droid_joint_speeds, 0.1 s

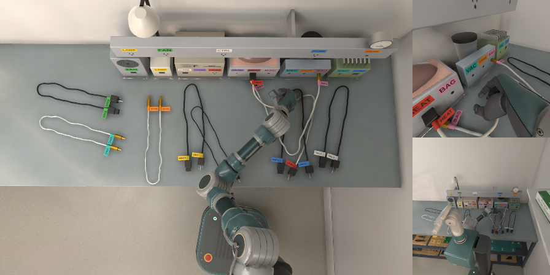R joints 25 19 114 102 -15 -60 33, 2 -718 890, 36 -50 -79, -84 -54 -5, 9, tips 15 30 124, 15 63 126, 7 44 75, -10 40 66, -21 39 59. Torso joints 759. Base. Camera 224 -318 2125, 2 -13 -99, -98 -18 0

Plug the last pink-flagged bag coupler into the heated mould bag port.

[0.14, -0.05, -0.12, -0.19, -0.02, 0.18, 0.07, 0.98, 0.001, 0.015, 0.000, 0.001, -0.018, -0.001, 0.000, 0.000, 0.000, 0.000, 0.000, 0.000, 0.000, 0.000, 0.000, 0.000, 0.000, 0.000, 0.00]
